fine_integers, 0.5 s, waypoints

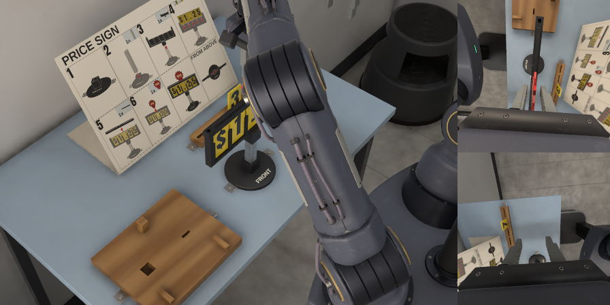R 450 -299 292, 0 0 -100, -100 -1 0, 49. L 449 3 294, 0 -1 -100, 100 0 0, 26. Base. Camera -99 715 1086, 43 -50 -75, -76 -65 0
44964,-29854,29207,22269,-22135,13,4871,44922,270,29411,22134,22169,-40,2601,0,0,0

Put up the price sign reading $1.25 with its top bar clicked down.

44968,-29864,29203,22266,-22132,19,4871,44831,359,33904,22141,22175,-41,3001,2,11,3
